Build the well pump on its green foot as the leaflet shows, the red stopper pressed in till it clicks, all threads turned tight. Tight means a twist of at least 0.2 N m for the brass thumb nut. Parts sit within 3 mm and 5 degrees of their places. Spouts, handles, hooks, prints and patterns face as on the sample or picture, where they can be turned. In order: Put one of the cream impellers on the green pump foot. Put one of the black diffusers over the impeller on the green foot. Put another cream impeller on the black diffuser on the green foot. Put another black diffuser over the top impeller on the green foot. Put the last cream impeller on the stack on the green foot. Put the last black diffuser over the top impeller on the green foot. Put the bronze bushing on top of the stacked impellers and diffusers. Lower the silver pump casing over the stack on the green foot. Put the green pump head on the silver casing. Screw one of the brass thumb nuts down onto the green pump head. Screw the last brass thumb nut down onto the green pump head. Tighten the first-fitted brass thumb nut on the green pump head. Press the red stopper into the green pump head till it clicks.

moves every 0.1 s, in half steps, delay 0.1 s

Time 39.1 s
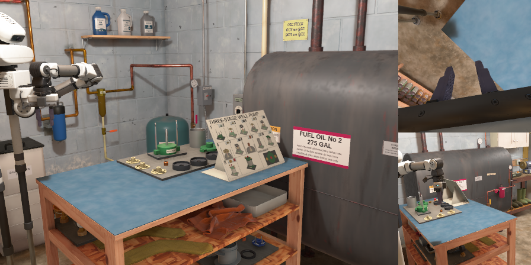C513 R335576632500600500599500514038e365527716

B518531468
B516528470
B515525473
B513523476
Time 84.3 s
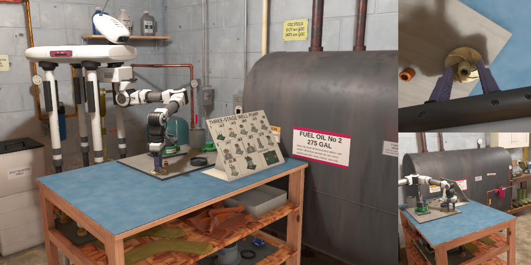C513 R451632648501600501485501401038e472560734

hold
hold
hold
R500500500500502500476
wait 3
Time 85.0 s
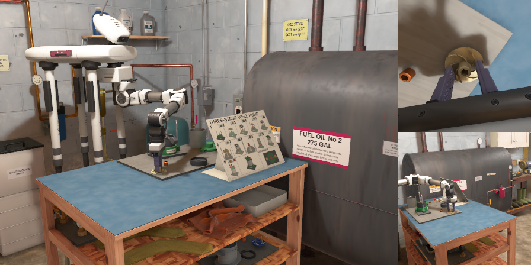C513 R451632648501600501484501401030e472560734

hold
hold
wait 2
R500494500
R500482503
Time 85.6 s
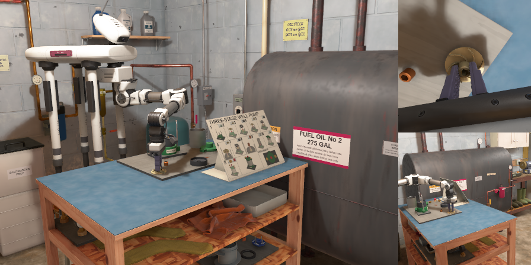C513 R451632648501600501484501401018e472560734

R502466511500498500500
R503450522
R502436537500496500500
R502428554500494500500
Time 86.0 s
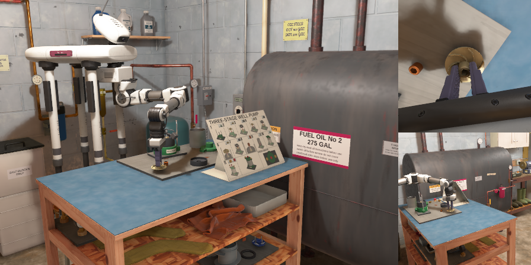C513 R451624651501600501485501401018e474554739

R503426565500494500500
R504428574502494501500
R505430576502494501500
R504432578502492501500
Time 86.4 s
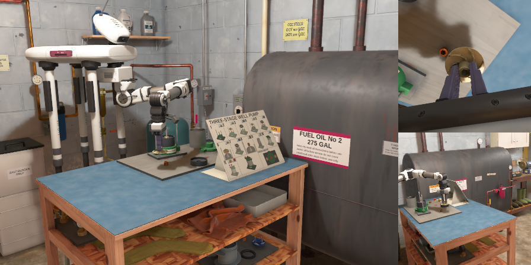C513 R452606667501600501491501400018e478544753

R504432578502492501500
R505430576502492501500
R505434579502492501500
R504440584502492501500
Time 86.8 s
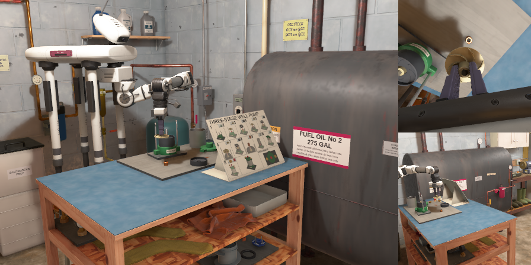C513 R453593682500600501496501400018e479536770

R504448588500492500500
R506460592500492500500
R506478598502492501500
R505498599502492501500
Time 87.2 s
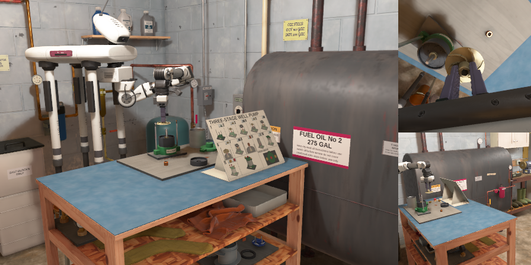C513 R454584701501600501502501400018e478533790

R505522586502494501500
R504544561502496501500
R503550535
R501540516500498500500
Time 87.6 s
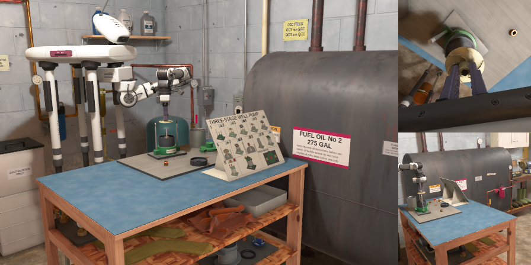C513 R455590717500600501506501400018e477538804

R501526506
R500510500
hold
hold
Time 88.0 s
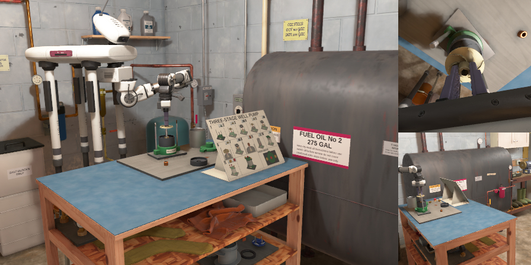C513 R455594718500600501507501400018e477539805

hold
R500506500
R499512502501502498500
R497516500
R498516499
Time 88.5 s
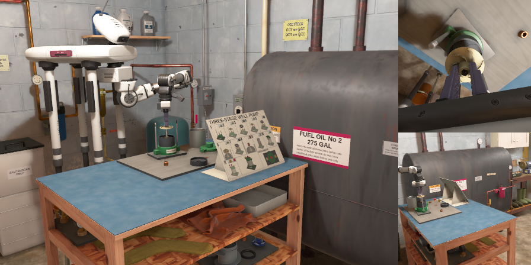C513 R455596718500600502506502400018e477540805

R500516500
R502518501
R500524500
R500528500
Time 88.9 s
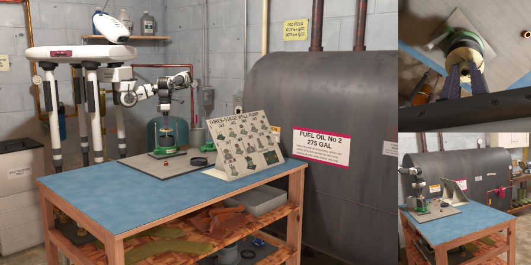C513 R455600718500600502506502400018e478542805

R500530500
R500526500
R500520500
R500514500
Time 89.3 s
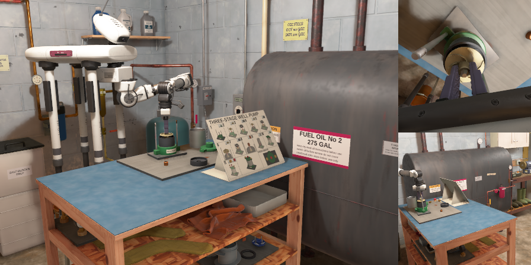C513 R455606718501600502506502400018e478544804

R500508500
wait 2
R500500500500500500540
R500500500500500500540
R500498500500500500540
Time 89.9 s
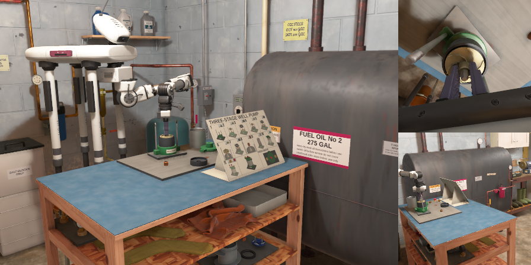C513 R455607718501600502506502400018e479544804

R500494500500500500540
R500484500500500500540
R501472498500500500540
R504454498500500500540
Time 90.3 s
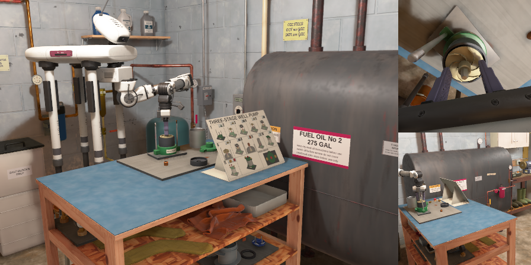C513 R455604718500600502506502400058e478543804

R506438495500500500540
R519426482500502500526
R534426468500504500500
R553454450500506500500
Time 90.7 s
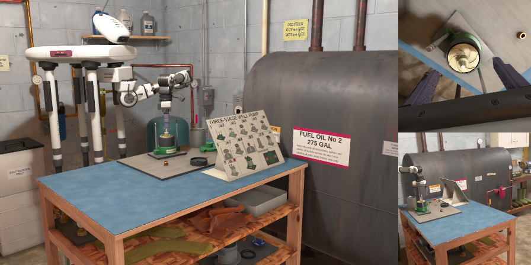C513 R458591715500600501505501400100e477537802

R565490434500508500500
R570522430500508500500
R568542434500508500500
R564556438498508499500
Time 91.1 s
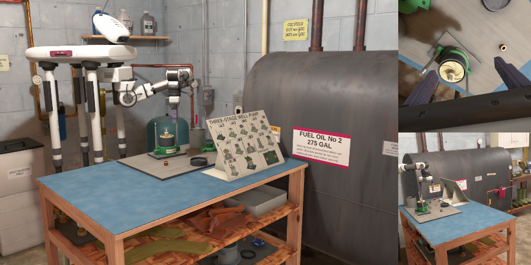C513 R471590702500600502499502400100e480540789

R559566442498508499500
R556570442498508499500
R556572442498508499500
R557574445500508497500
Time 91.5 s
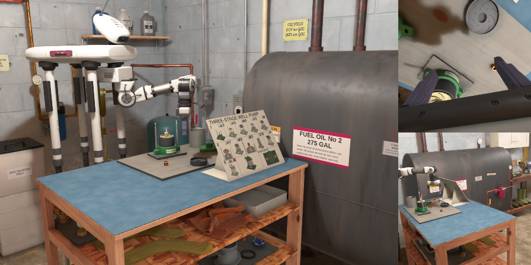C513 R484603689500600501493501400100e483548777

R553574447498508499500
R546568452498506499500
R539562462
R525548477500502497500
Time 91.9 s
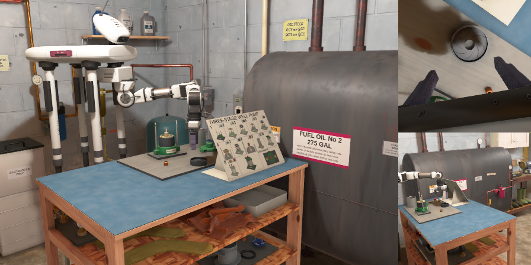C513 R494617679500600501488501401100e483556767

R511534488
R504518495
hold
hold
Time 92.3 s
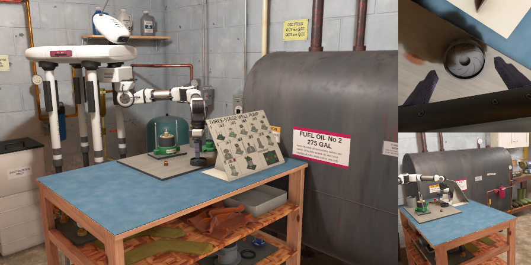C513 R497623676501600501488501401100e483559765

R500500500
R500502500
R500512500
R500524500499502502500
R500534500
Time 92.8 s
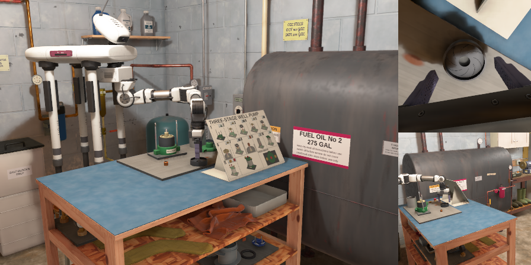C513 R497626676500600501487501401100e483560765

R500538500
R500532500
R500524500
hold
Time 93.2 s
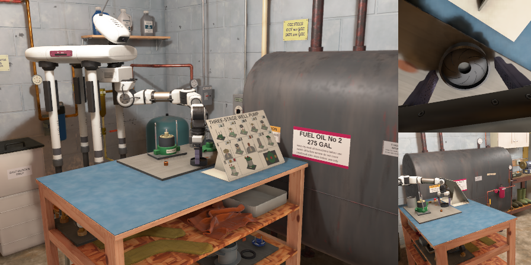C513 R497633676500600501487501401100e483564765

hold
hold
R500500500500500500479
hold
hold
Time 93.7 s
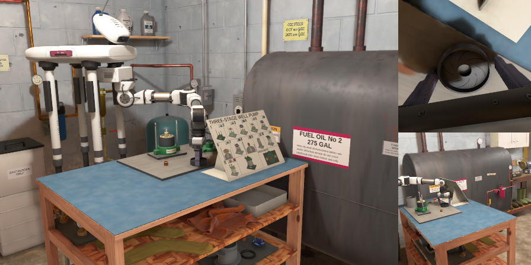C513 R497633676500600500487500401100e483564765

hold
hold
hold
R499492502
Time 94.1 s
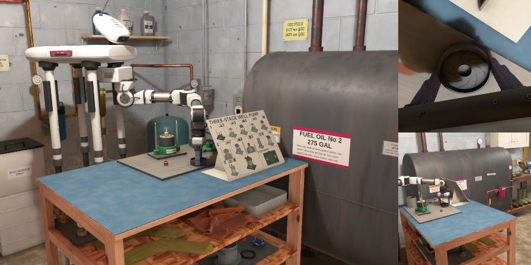C513 R497633676500600500487500401083e483564765

R499480502
R492464507
R485448514
R473434525
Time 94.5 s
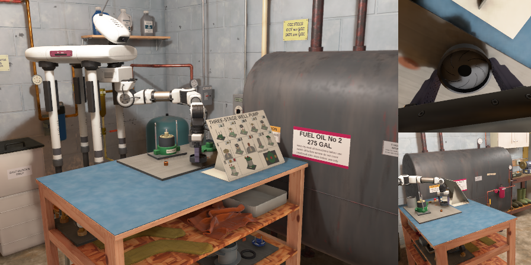C513 R495626678500600500487500401083e483560767

R465422536
R456420545
R451420548
R448422549
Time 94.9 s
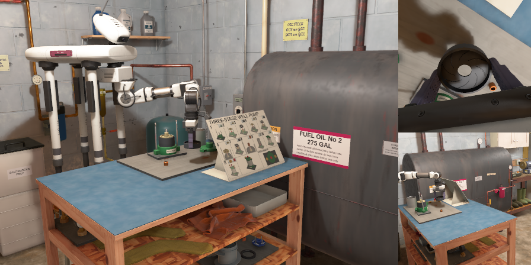C513 R487609687501600500487500401083e483550777

R450422550
R449424551502498501500
R446426552
R443432555
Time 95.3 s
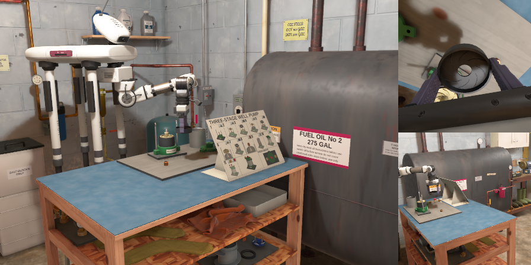C513 R474591699501600500488500401083e481541787

R440440560
R433460565
R430484570
R437514563
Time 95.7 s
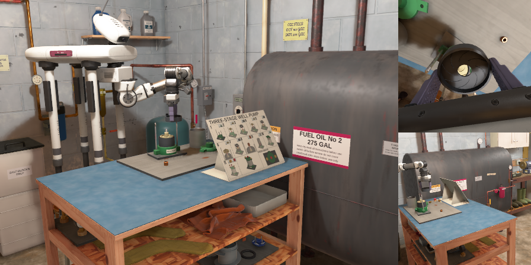C513 R462584711501600500488501401083e477536799

R453542545
R472552524
R487544510
R498526503
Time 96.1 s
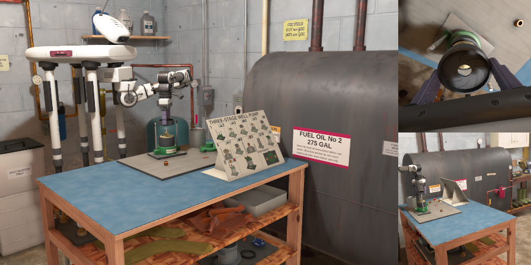C513 R455593718500600501488501401083e477540805

hold
R500502500
hold
hold
R500510500
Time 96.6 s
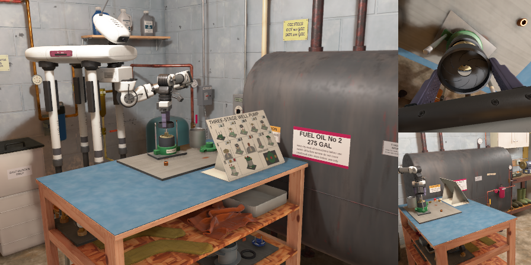C513 R455595718500600501488501401083e477540805

R500524500
R500532500
R500532500
R500526500
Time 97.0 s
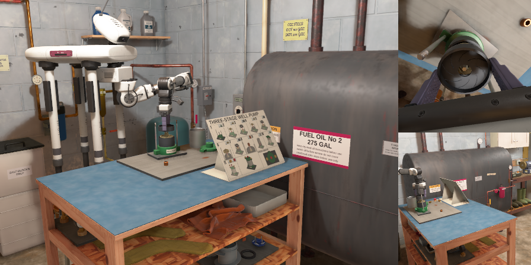C513 R455601718500600501488501401083e478543805

R500518500
R500516500
R500514500
R500514500
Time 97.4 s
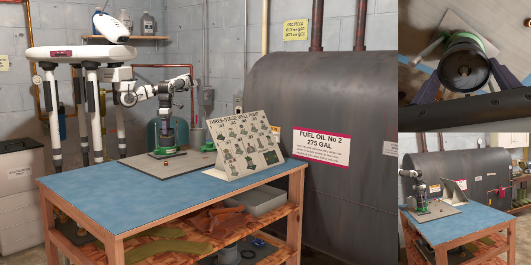C513 R455605718500600501488501401083e478545805

R500514500
R500514500
R500512500
R500508500
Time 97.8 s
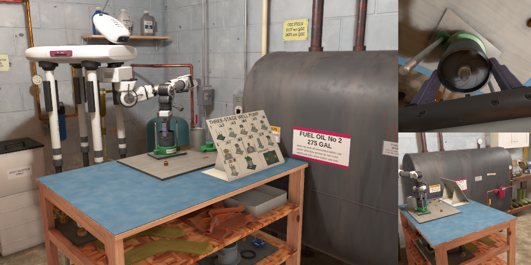C513 R455608718500600501488501401083e479546805

hold
hold
R500502500500500500513
hold
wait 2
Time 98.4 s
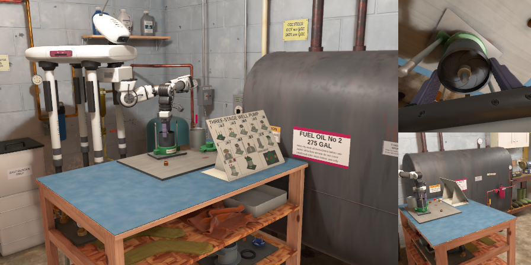C513 R455608718500600501488501401090e479546805

hold
hold
R500492500
R500482500
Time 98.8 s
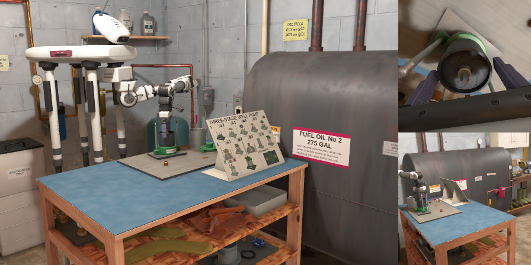C513 R455608718500600501488501401096e479546805

R501466498
R502448494
R503440477
R502440451500502500500
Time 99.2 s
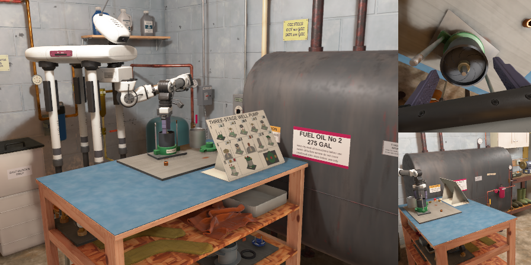C513 R455599717500600501488501401096e478542803

R503462430
R505496414500502500500
R506524406500504500500
R506538406500504500500
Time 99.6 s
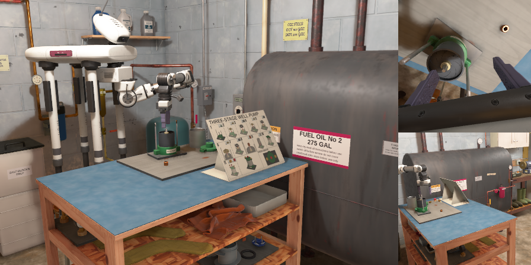C513 R456594701500600501487501401096e481539785

R505546411500504500500
R504554415
R504564425498502499500
R504576435498502499500
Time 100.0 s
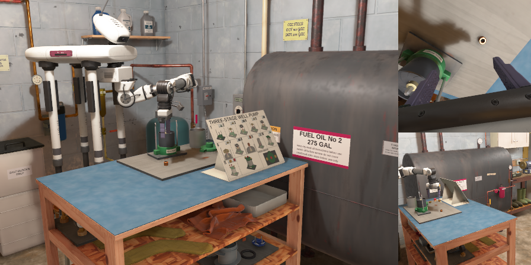C513 R457606681500600501484501401096e481545767

R502580451498504499500
R501578468
R501564486
R501544496
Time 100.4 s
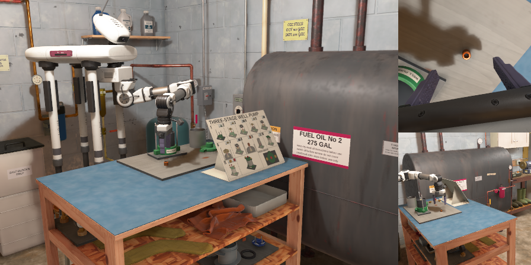C513 R457620673500600501482501402096e481553759

R498524499
hold
R500502500
hold
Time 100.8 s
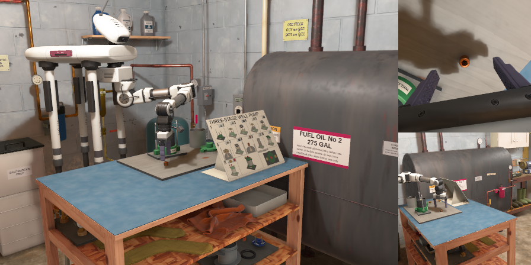C513 R457625673501600501482501402096e481555759

hold
R500510500500500500460
R500522500500500500460
R500532500500500500460
R500534500
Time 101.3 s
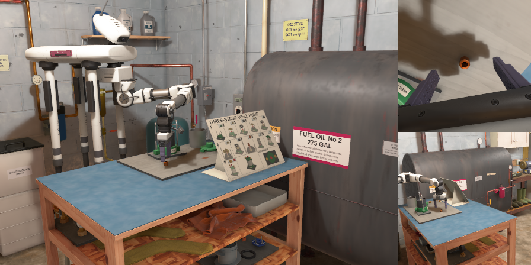C513 R457628673501600501482501402096e482557759

R500530500500500500460
R500520500500500500460
R500510500500500500468
hold
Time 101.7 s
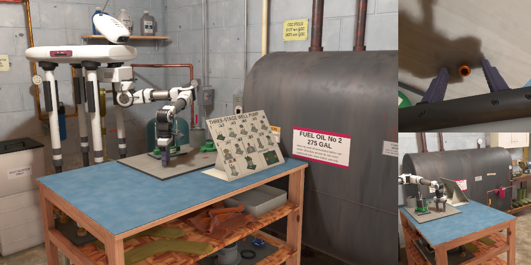C513 R457634673500600501482501402043e482559758

hold
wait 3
R500500500500500500480
hold
hold
